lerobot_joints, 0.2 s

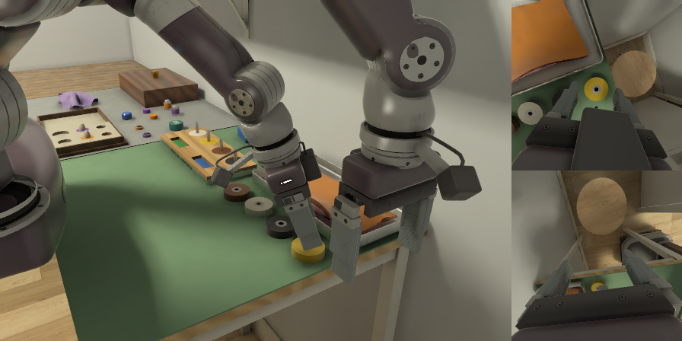R joints 30 36 3 98 1 42 -120, 436 -401 109, 1 1 -100, -100 1 -1, 94. L joints -50 48 23 59 -14 31 30, 458 -242 50, 31 -17 -93, -51 -86 -1, 66. Torso joints 638. Base. Camera 116 -667 398, 46 78 -43, 86 -51 -1
{"right_j1.pos": 29.6, "right_j2.pos": 35.9, "right_j3.pos": 3.3, "right_j4.pos": 98.5, "right_j5.pos": 0.6, "right_j6.pos": 42.0, "right_j7.pos": -119.7, "right_grip.pos": 100, "left_j1.pos": -50.1, "left_j2.pos": 47.7, "left_j3.pos": 23.4, "left_j4.pos": 58.6, "left_j5.pos": -14.2, "left_j6.pos": 31.2, "left_j7.pos": 30.3, "left_grip.pos": 71, "t1.pos": 637.8, "forward.pos": 0.0, "left.pos": 0.0, "turn_left.pos": 0.0}

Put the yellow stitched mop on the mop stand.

{"right_j1.pos": 29.6, "right_j2.pos": 35.9, "right_j3.pos": 3.3, "right_j4.pos": 98.5, "right_j5.pos": 0.6, "right_j6.pos": 42.0, "right_j7.pos": -119.7, "right_grip.pos": 100, "left_j1.pos": -50.2, "left_j2.pos": 47.9, "left_j3.pos": 23.6, "left_j4.pos": 58.5, "left_j5.pos": -14.4, "left_j6.pos": 30.7, "left_j7.pos": 31.3, "left_grip.pos": 71, "t1.pos": 637.8, "forward.pos": 0.0, "left.pos": 0.0, "turn_left.pos": 0.0}
